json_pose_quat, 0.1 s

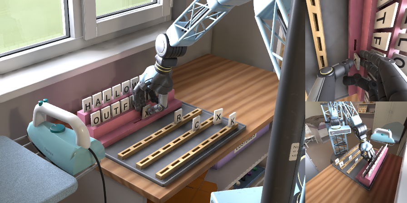R 830 250 75, 27 22 -94, 74 57 34, 16, tips 0 -19 176, 30 17 179, 0 20 179, -30 -21 141. Camera -621 545 823, 88 -19 -44, -20 -98 2
{"arm": {"position": [0.830, 0.250, 0.075], "rotation": [0.075, 0.434, 0.884, 0.158], "gripper": 0.016, "thumb": [0.000, -0.019, 0.176], "index": [0.030, 0.017, 0.179], "middle": [0.000, 0.020, 0.179], "ring": [-0.030, -0.021, 0.141]}}

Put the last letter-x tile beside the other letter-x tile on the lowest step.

{"arm": {"position": [0.830, 0.246, 0.091], "gripper": 0.017, "thumb": [0.000, -0.021, 0.176], "index": [0.030, 0.017, 0.178], "middle": [0.000, 0.020, 0.178]}}
